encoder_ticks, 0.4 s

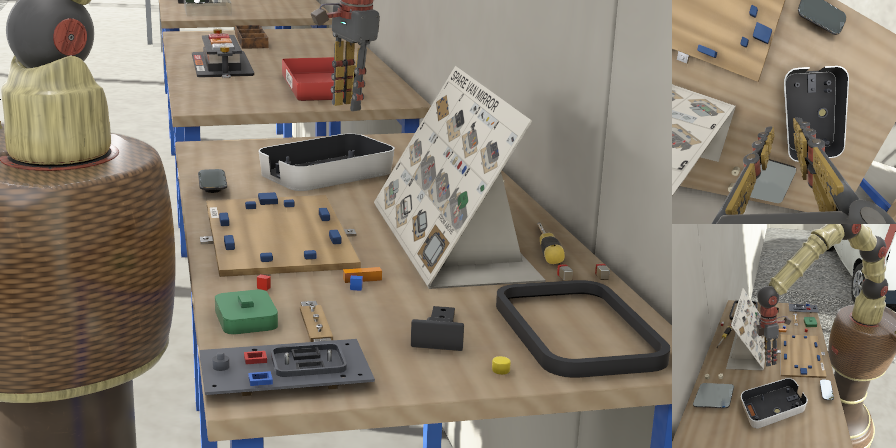R joints -10 26 24 80 7 50 4, 666 145 184, -1 10 -100, -2 100 10, 32. Torso joints 314. Base. Camera -467 -1617 658, 50 80 -33, 85 -53 1
1930,2348,2317,2956,2132,2612,2098,32,314,0,0,2048

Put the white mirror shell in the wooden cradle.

1911,2372,2313,2931,2142,2607,2111,32,314,0,0,2048
